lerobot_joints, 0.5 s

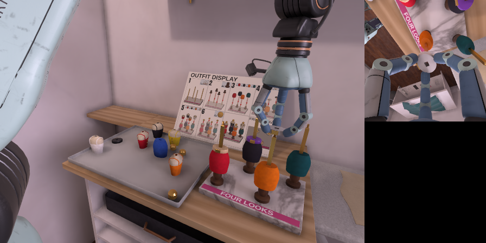R joints 54 19 90 5 68 21, 300 -402 219, -1 1 -100, 22 -98 -1, 32, tips 0 -22 146, 21 12 146, -21 12 146. Torso joints 303. Base. Camera -143 -244 385, 93 11 -36, 13 -99 3
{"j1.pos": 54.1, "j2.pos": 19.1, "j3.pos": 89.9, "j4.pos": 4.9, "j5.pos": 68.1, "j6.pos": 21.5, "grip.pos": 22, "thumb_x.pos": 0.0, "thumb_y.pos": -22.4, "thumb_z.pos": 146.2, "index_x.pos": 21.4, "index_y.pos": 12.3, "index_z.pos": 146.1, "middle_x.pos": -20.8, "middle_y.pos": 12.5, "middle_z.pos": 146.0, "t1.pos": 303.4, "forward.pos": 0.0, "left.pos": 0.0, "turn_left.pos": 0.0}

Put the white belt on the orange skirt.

{"j1.pos": 54.0, "j2.pos": 19.7, "j3.pos": 91.2, "j4.pos": 4.9, "j5.pos": 66.3, "j6.pos": 21.4, "grip.pos": 11, "thumb_x.pos": 0.0, "thumb_y.pos": -16.9, "thumb_z.pos": 143.7, "index_x.pos": 11.3, "index_y.pos": 7.2, "index_z.pos": 142.1, "middle_x.pos": -11.6, "middle_y.pos": 9.2, "middle_z.pos": 142.8, "t1.pos": 303.4, "forward.pos": 0.0, "left.pos": -0.1, "turn_left.pos": 0.0}
